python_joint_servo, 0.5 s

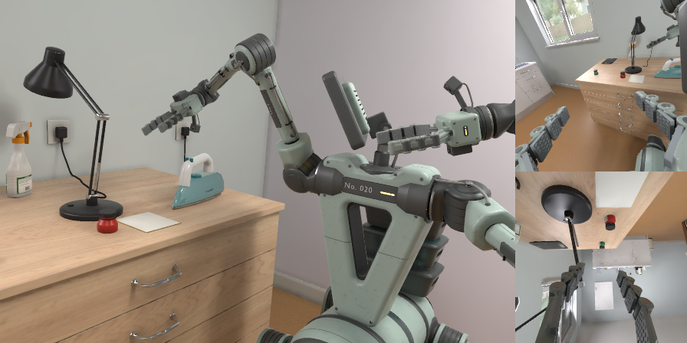R joints 153 11 76 111 84 106 -110, 306 -575 1047, 90 6 -44, 5 97 23, 64. L joints 69 45 5 140 -75 89 33, 343 103 1102, 50 -82 -29, -85 -53 2, 116. Torso joints 201. Camera 1156 416 1197, -79 -58 -19, -60 80 8
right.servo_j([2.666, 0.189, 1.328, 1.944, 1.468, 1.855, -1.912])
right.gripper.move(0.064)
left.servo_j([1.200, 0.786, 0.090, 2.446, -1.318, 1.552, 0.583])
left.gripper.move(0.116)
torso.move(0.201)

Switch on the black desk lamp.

right.servo_j([2.373, -0.070, 1.387, 1.852, 1.422, 1.611, -1.240])
right.gripper.move(0.000)
left.servo_j([1.196, 0.785, 0.093, 2.447, -1.317, 1.551, 0.581])
